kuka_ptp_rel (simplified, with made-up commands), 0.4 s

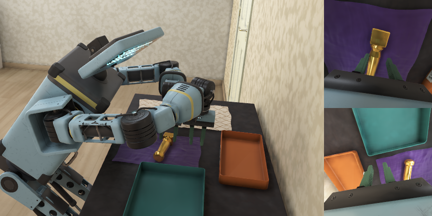R joints 141 29 -89 87 104 -100 -30, 558 -143 146, -1 0 -100, -100 2 1, 28. L joints 131 21 -87 109 97 -93 -10, 440 34 59, 0 -1 -100, 99 -15 0, 48. Torso joints 277. Base. Camera 536 -1443 827, -8 92 -39, 99 11 5

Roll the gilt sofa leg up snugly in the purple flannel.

R: PTP_REL {A1 -4.18, A2 -2.34, A3 -1.31, A4 0.95, A5 -3.16, A6 3.98, A7 2.50}
L: PTP_REL {A1 -0.33, A2 5.82, A3 -0.71, A4 -7.88, A5 -1.44, A6 -0.83, A7 -10.29}
L: GRIP(28.4)
SET_torso({t1 2.0})
